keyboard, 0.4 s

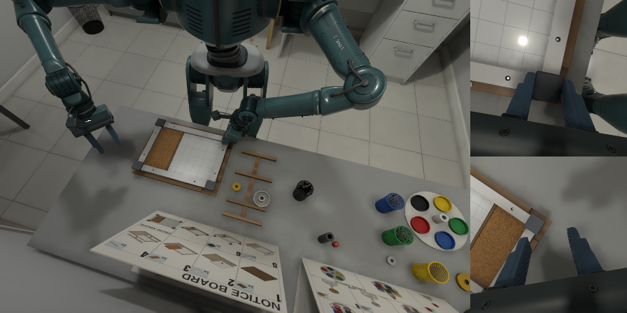R -395 624 353, 21 91 -36, -87 0 -50, 46. L -26 732 454, -36 93 11, 27 -1 96, 33. Base. Camera 775, 1 89 45, 100 -1 0

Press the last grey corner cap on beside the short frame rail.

L> r13 x33
